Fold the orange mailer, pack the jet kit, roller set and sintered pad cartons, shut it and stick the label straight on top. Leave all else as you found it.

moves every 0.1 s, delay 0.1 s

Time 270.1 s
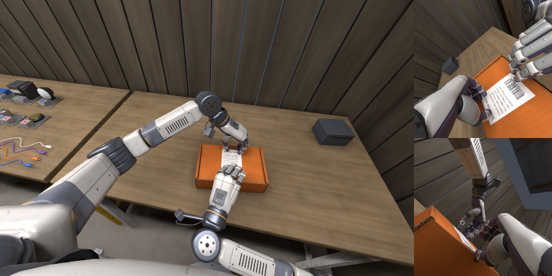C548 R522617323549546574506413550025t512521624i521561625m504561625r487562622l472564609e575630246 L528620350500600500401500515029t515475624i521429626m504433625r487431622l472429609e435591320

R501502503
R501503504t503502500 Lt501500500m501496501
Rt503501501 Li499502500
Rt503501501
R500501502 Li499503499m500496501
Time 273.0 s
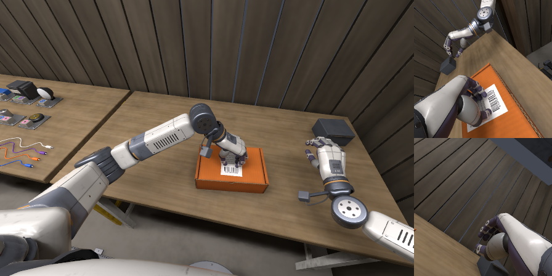C548 R593608342507553585504415552014t515532625i521561625m504561625r487562622l472564609e638576228 L524621335500600500400500508028t515475624i521432625m504432625r487431622l472429609e426596315

L499493499
L499489493
L499493481e495498500
L498502477
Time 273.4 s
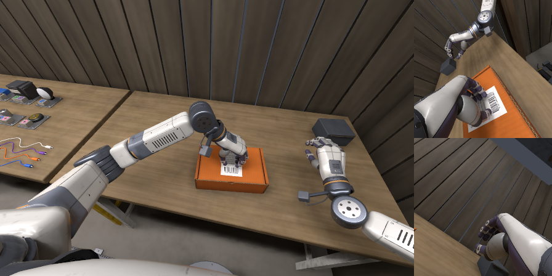C548 R592608342507553585504415553014t515532625i521561625m504561625r487562622l472564609e638576227 L523618330499600499400499508028t515475624i521432625m504431625r487431622l472429609e425595315

L499507486
L500509497
L500510500
L500508500
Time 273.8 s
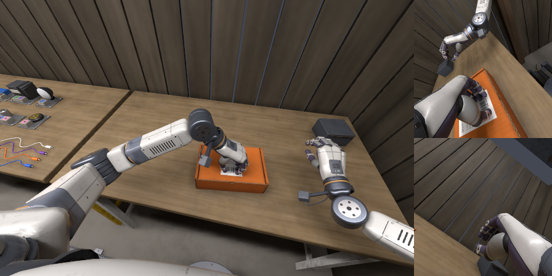C548 R592608342507553585504415553014t515532625i521561625m504561625r487562622l472564609e638576227 L523621327500600499400500508028t515475624i521432625m504432625r487431622l472429609e424597313

hold
hold
hold
hold
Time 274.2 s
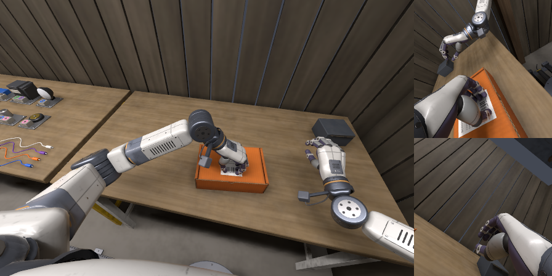C548 R592608342507553585504415552014t515532625i521561625m504561625r487562622l472564609e638576228 L523621327500600499400500508028t515475624i521432625m504432625r487431622l472429609e424597314

hold
R499500500 Lm499499501
R499500499
hold
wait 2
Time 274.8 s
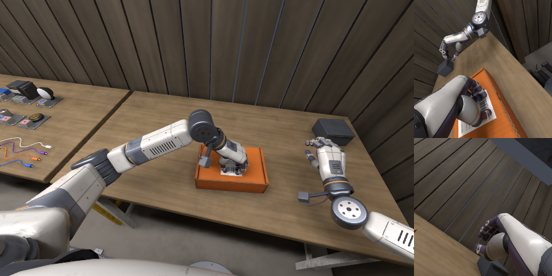C548 R592608341507553585504415552014t515532625i521561625m504561625r487562622l472564609e638576228 L523621327500600499400500508028t515475624i521432625m504432625r487431622l472429609e424597314

R502498501t500489500i500511500m500511500r500510500l500510500 L494484501499499499500t500512500i501487500m500488501r500489500l500489500
R504497501t500481500i500519500m500514500r500513500l501515500 L487465503499498497500t500521500i501478500m501481501r501485500l501486500
R504495500m500514500l500513500 L472465508500498496500t500517500i500484500m501483500r501485500
R504495499m500511500r500511500l500510500 L456479511500498496500t500508500i500493500m500492500r500491499
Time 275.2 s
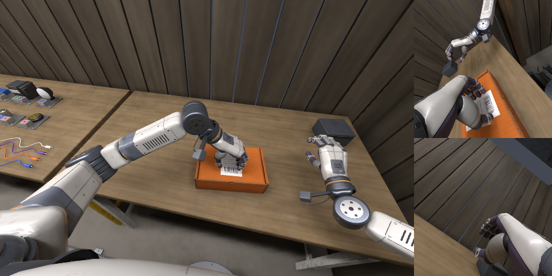C548 R593607341507553585504415553044t515517625i521577625m504574625r487574622l473577609e638575227 L517611328503600499400503506062t515491625i522414626m504415626r488418622l473416610e418593314

R504495499l500506500 L448488513500498496500i499501500l500497500
R504496500 L446492513500498496500m500501500l499497500
R504496500m500501500 L447494513500499496500i500501500l499497500
R504496500 L448494514500499496500
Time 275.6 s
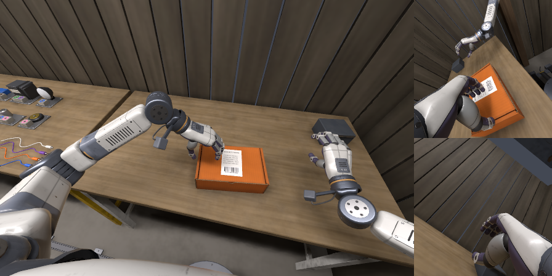C548 R595605341507553585504415553052t515513625i521580625m504580625r487581622l473583610e639573226 L497607333509600499400509503063t515492625i521414626m504414626r487414621l473413609e403590307

R503498500 L448494514500498497500
R501500500 L448494513500498497500
L446494514500498496500
L451494512500498496500
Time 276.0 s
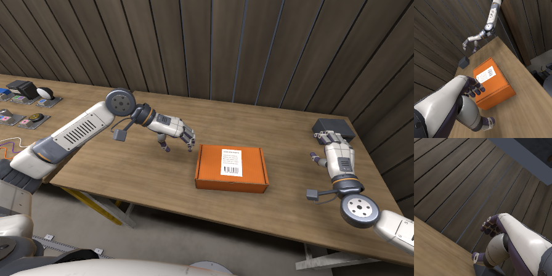C548 R596604341507553585504415553052t515513625i521580625m504581625r487581622l473583609e639572226 L472603340516599500401516501063t515492625i521414626m504414626r487414621l472412609e382581291

L469496508
hold
hold
hold
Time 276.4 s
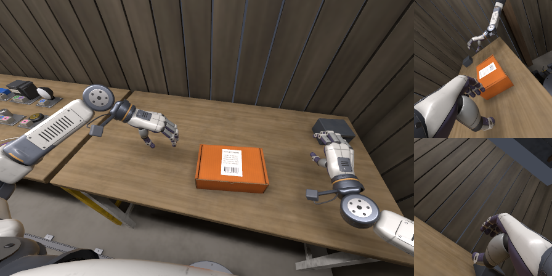C548 R596604341507553585504415553052t515513625i521580625m504581625r487581622l473583609e639572226 L464602342518598500402518499063t515492625i521414626m504414626r487414621l472412609e378578287

hold
hold
R500499499
R500499499
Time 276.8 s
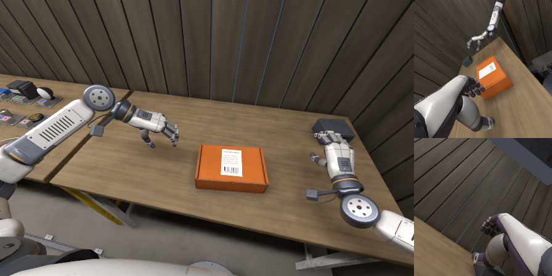C548 R596604341507553585504415553052t515513625i521580625m504581625r487581622l473583609e640572226 L464602342517598500402517499063t515492625i521414626m504414626r487414621l472412609e378578288

hold
hold
hold
hold
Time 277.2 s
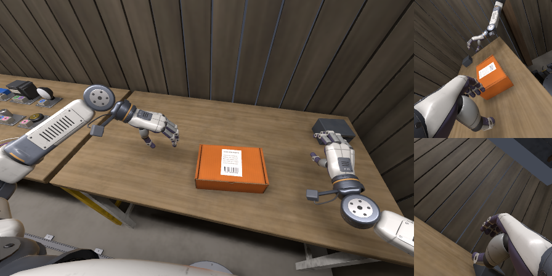C548 R596604341507553585504415553052t515513625i521580625m504581625r487581622l473583609e640571226 L464602342517598500402517499063t515492625i521414626m504414626r487414621l472412609e378578288

hold
hold
hold
hold
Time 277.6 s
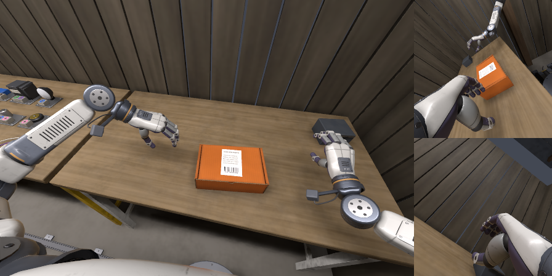C548 R596604341507553585504415553052t515513625i521580625m504581625r487581622l473583609e640571226 L464602342517598500402517499063t515492625i521414626m504414626r487414621l472412609e378578288

done
